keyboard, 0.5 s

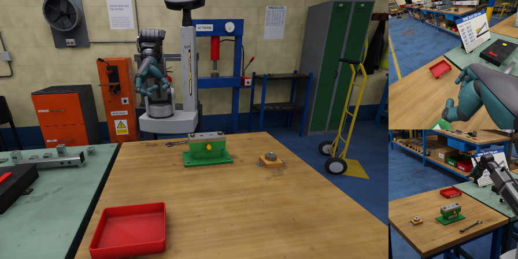R -116 132 667, 56 75 -34, -72 24 -65, 20, tips 16 20 105, 16 76 106, 6 36 87, -9 32 79, -18 33 70. Base. Camera 394, -1 36 93, 100 2 0

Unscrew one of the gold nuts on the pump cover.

> d6 f4 w3 i1 q1 j1 x11 thumb 1 3 0 index 1 -5 -1
